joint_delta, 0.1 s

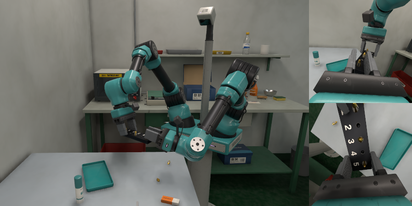R joints -20 46 78 0 57 -70, 697 -32 160, 0 34 -94, 100 0 0, 50. L joints 6 49 86 97 77 -144, 701 88 181, 34 -90 26, -93 -36 -3, 23. Camera 1369 606 526, -78 -57 -25, -60 80 1

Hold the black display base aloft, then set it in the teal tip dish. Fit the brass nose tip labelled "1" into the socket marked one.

R501499500503500498490 L505495504496504501500
